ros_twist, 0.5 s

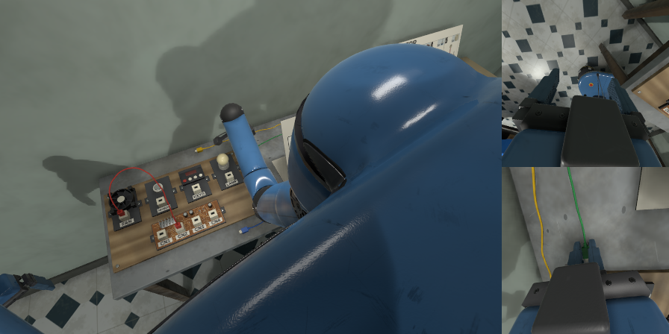R 467 -488 17, -8 -25 -96, -95 31 0, 15. L 530 287 91, 0 0 -100, 0 -100 0, 94. Base. Head -49 58. Camera 76 -52 798, 35 -40 -84, -75 -66 0

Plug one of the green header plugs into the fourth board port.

right_twist: {linear: {x: 0.042, y: 0.037, z: 0.090}, angular: {x: 0.02, y: -0.03, z: -0.03}}
right_gripper: {position: 0.000}
left_twist: {linear: {x: 0.000, y: 0.000, z: 0.000}, angular: {x: 0.00, y: 0.00, z: 0.00}}
left_gripper: {position: 0.094}
cmd_vel: {linear: {x: 0.000, y: 0.000}, angular: {z: 0.000}}
head: {pan: 0.00, tilt: 0.00}
